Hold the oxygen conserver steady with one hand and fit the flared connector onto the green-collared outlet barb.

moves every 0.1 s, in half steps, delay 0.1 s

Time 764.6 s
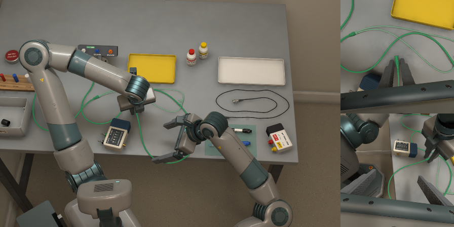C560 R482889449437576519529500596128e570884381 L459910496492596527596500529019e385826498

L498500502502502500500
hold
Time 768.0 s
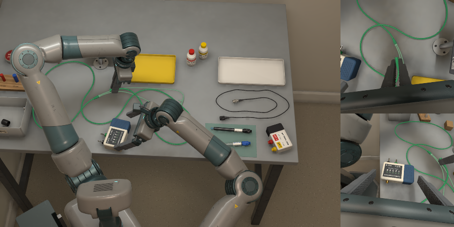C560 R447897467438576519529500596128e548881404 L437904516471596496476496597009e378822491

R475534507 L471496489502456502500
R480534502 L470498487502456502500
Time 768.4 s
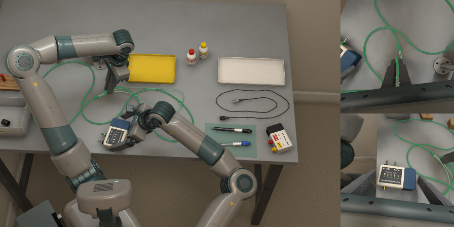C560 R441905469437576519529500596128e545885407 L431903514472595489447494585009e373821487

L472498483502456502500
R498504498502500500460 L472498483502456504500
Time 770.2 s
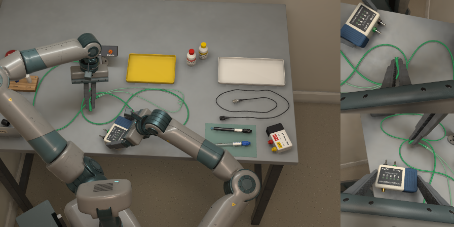C560 R443906471443576532548500587116e548882404 L416904496491594468404484479009e350829474

L503506468498456504500e477516488
R500498498 L507506467498456504500e479516488
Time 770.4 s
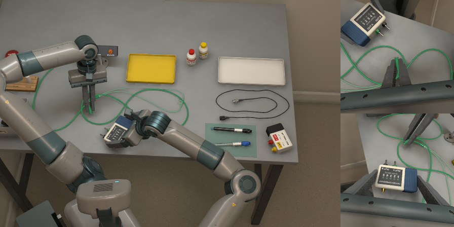C560 R443906472444576535553500585116e548880404 L416904493495594466409482463009e346832473

L510506467496456504500e481516490
L512504466496456504500e477524494
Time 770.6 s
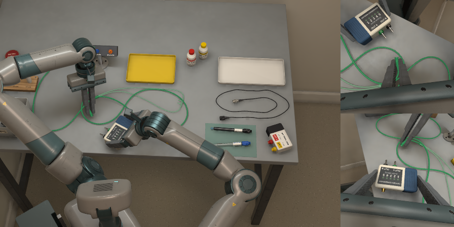C560 R443906472444575535553500585116e548880404 L417905491497594466414481454009e345832472

L517506468497456506500e480522498
L519504468499456506500e482520498
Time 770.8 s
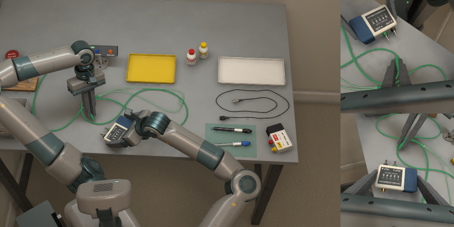C560 R443906472444576535553500585116e548880404 L418906487502593464423478440009e342835471

L521504468499456506500e486518500
L523502469499460506500e488518501
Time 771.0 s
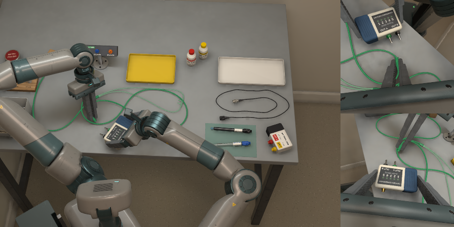C560 R443906472444575535553500585116e548880404 L420906485504593464433476430009e341837470

L520500476499468506500e491518507
L514500482500478504500e495516509
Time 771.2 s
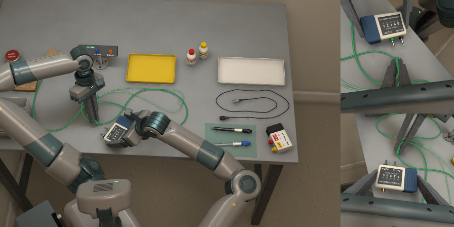C560 R443906472444575535553500585116e548881404 L422907482507593465443475422009e340838471

L507498489500488502500
hold
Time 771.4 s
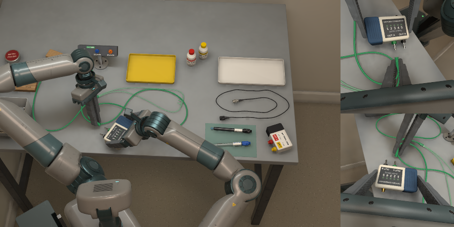C560 R443906472444576535553500585116e548880404 L423907481507593465447474419009e340839471

hold
hold
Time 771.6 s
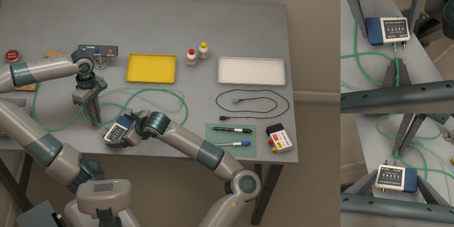C560 R443906472444575535553500585116e548880404 L423907481508593465449474418009e340839471

L504498496
L509498493
L513498489502502500500
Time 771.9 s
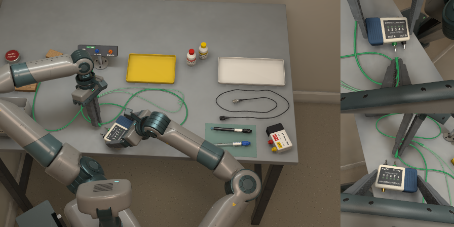C560 R443906472444576535553500585116e548880404 L423907481508593465449474418009e340839471

L515498488
L513498489
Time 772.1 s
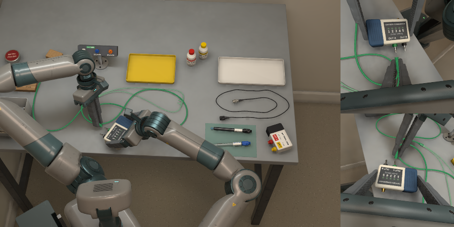C560 R443906472444575535553500585116e548880404 L425907480508593465449474418009e341838472

L513498491
L511498491
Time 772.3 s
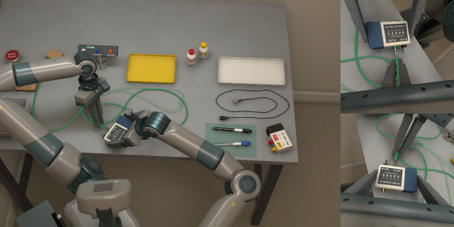C560 R443906472444575535553500585116e548880404 L426907479508594466448474418009e341838472

L509498491
L509498491500500498500
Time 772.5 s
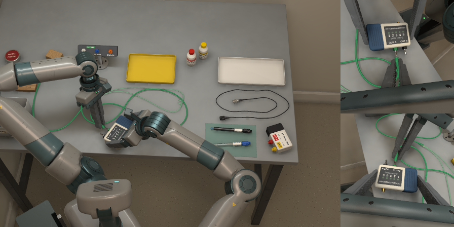C560 R443906472444575535553500585116e548880404 L427907478508594466448474418009e342837473

L509498491
R498498498 L509498491
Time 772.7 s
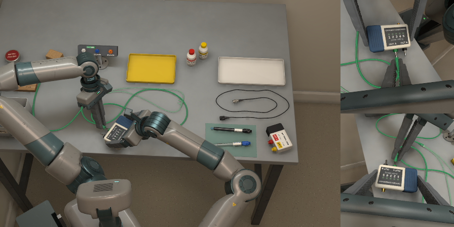C560 R443906472444575535553500585116e548880404 L428907478508594466448475418009e342837473

R498498500 L509498491
L511498491498500498500
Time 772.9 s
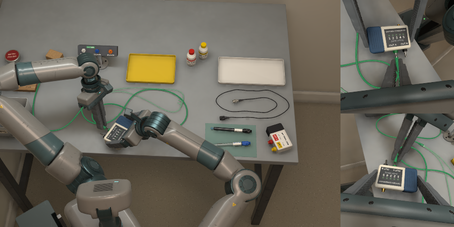C560 R443906472444576535553500585116e548880404 L429907477508594466448475418009e343837473

R496498500 L513498491
R494498501 L513498489
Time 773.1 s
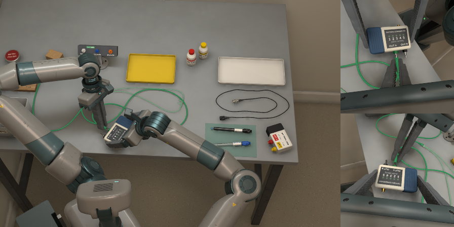C560 R443906472444576534553500585116e548880404 L429907477508594466448475418009e343836474

R494498501 L511498491496500498500
L509496491487498505500
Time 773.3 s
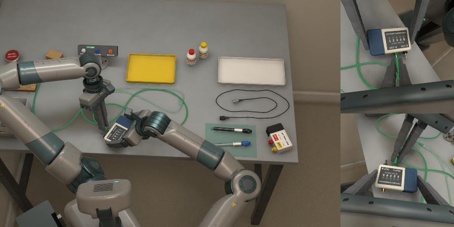C560 R443906472445576535553500585116e548880404 L430907477508594465448474419009e344836474

L507496491473498513500
R492498503 L507496491464498518500
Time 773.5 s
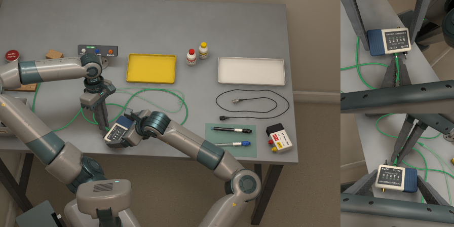C560 R443906472445576535553500585116e548880404 L430907476505592462449470419009e347835478

L507496491464500518500
L507496491484500504500
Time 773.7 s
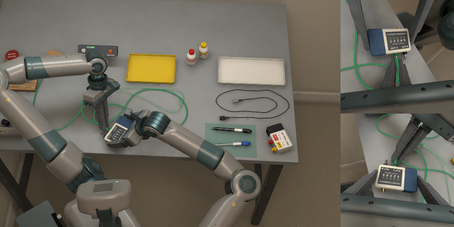C560 R444906472445576535553500585116e548880404 L430907476501589455451461422009e350835481

L509496491511498489500e478510486
R490498501 L509496491530498477500
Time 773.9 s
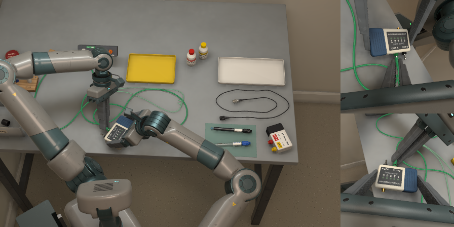C560 R444906472445576534553500585116e548880404 L431907476496585448453452426009e354835485

L509496491535498472500
L511496491535500470500
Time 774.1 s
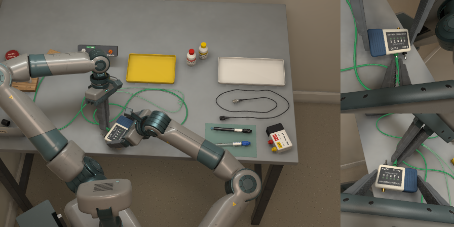C560 R444906472445576534552500585116e548880404 L431907476503591459450465421009e347836478

L509498493535500470500
L509496493535500472500
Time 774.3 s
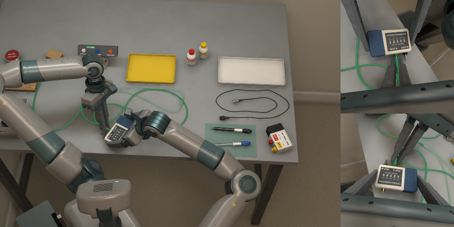C560 R444906472445576534552500585116e548880404 L431907476510595469448479417009e342837471

L509496493531500474500e447542455
L509496493509500489500e477544513
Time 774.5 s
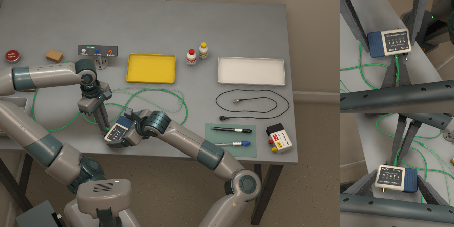C560 R444906472445576534552500585116e548880404 L431907476516596478447489416009e339837468

L509496493484500504500e514530557
L509498493465500516500
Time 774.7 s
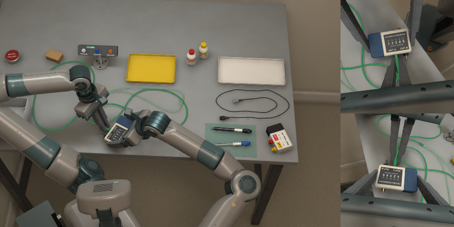C560 R444906472445576534552500585116e548880404 L431907476520597485447498416009e335841466

L509498491460500518500
L509496489460500518500
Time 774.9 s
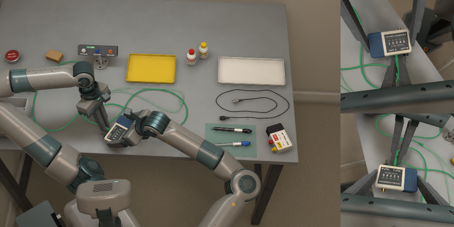C560 R444906472445576534553500585116e548880404 L432907476515596476447487416009e339841473

R488498501 L507496489460500520500
R488498503 L507496489458498521500
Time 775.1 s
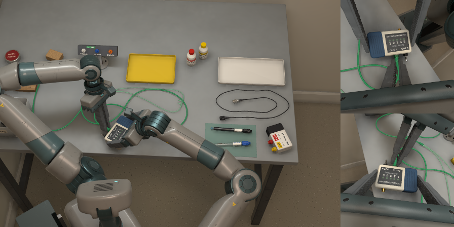C560 R444906472445576534553500585116e548880404 L432907476508593465448474418009e344840479

L509496489462498518500
L509496491484498504500
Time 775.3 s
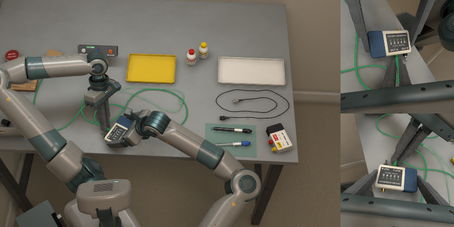C560 R444906472445576534553500585116e548880404 L432907475501589455451461422009e349840484

L509496491511498487500
L509498489529498475500
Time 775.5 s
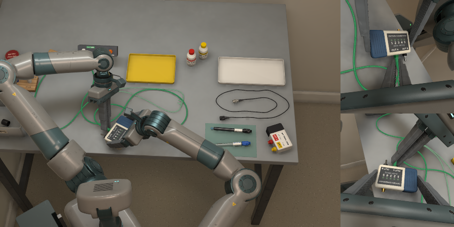C560 R444906472445576534552500585116e548880404 L432907476497586449453453425009e351839486

L507498489533500472500e446514449
R488498503 L505498493522500482500e462516468
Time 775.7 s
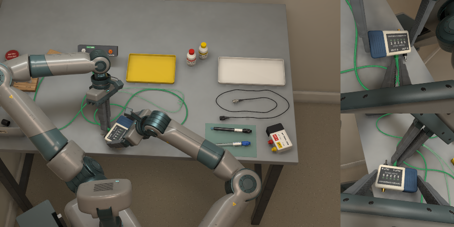C560 R444906472445576534552500585116e548880404 L432907475503591458450466420009e346839481

R492498503 L502498498
R496498500 L496498500502500496500
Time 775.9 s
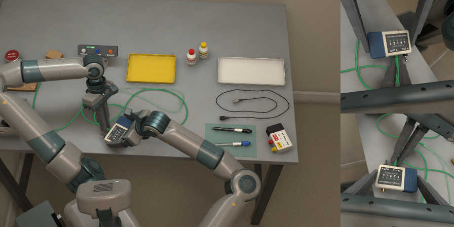C560 R444906472445576534552500585116e548880404 L432907475507593465449473418009e345840479

R500498498 L492498503502502500500
hold
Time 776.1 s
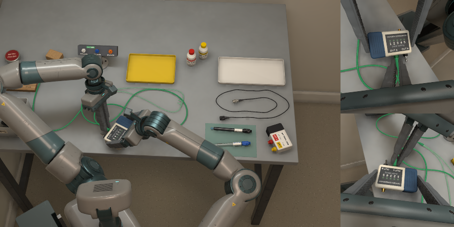C560 R443906472445576535553500585116e548880404 L431907476508593465449474418009e344841478

hold
R502498498 L498500498500500500500
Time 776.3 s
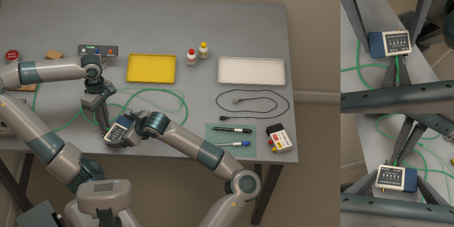C560 R443906472444575535553500585116e548880404 L431907476508594466448474418009e343841478

L500500498
hold
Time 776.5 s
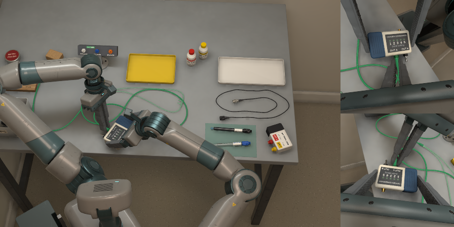C560 R443906472444576535553500585116e548880404 L431907476508593465448474418009e343841478

hold
L500498496500500500511
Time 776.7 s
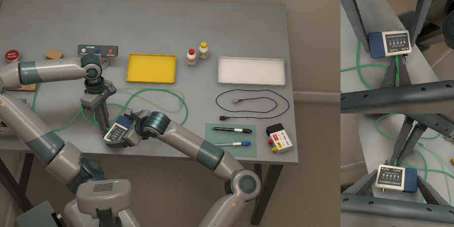C560 R443906472444575535553500585116e548881404 L431907476508593465448474418009e344841478

R500498498
hold
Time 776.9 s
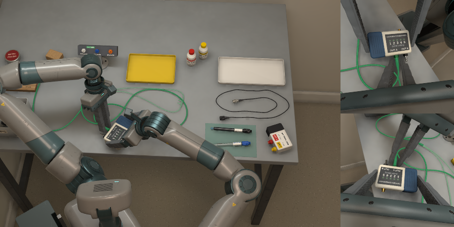C560 R443906472444575535553500585116e548881404 L431907476508593465448474418020e344841478

L500498498
R500498498500500500512
hold
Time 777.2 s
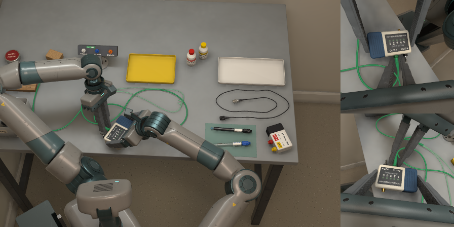C560 R443906472444575535553500585116e548881404 L431907476508593465448474418020e344841478

hold
hold
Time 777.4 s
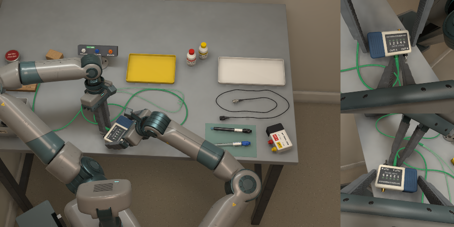C560 R443906472444576535553500585128e548881404 L431907476508593465448474418020e344841478

hold
L500490500
R500496498 L498478502
R500488496 L497458506
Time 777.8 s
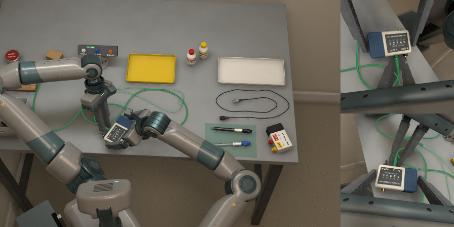C560 R443906472444576535553500585128e548881404 L431907476508593465448474418020e344841478

R503478494 L493440509502500500516
R507458491 L486418516
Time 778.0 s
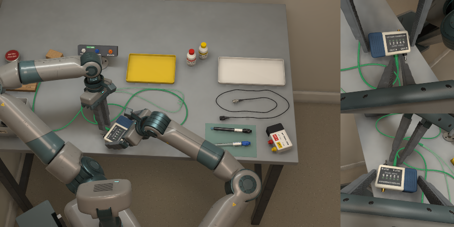C560 R443905472444575535553500585128e548880404 L431903477508593465448474418020e344839477

R513440491 L478404520500500500530
R521418486 L472396523
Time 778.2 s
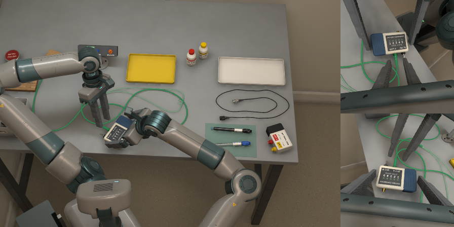C560 R444903471444575535553500585128e549879403 L430897478508594466448475418036e344838475

R526404481 L470400523500502500506e504480483
R532396478 L476420517e505486489
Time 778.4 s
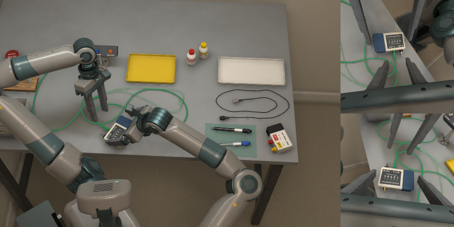C560 R445897471444575535553500585128e549875402 L428888480508594466448475418051e344835473

R532398478 L481444510e506490495
R526416481 L490470505
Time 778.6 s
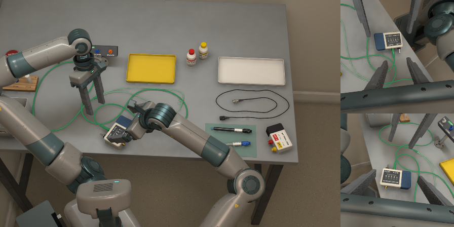C560 R449885468444575535553500585128e550867399 L425879482509594466448475419057e344833471

R519442486
R509470491
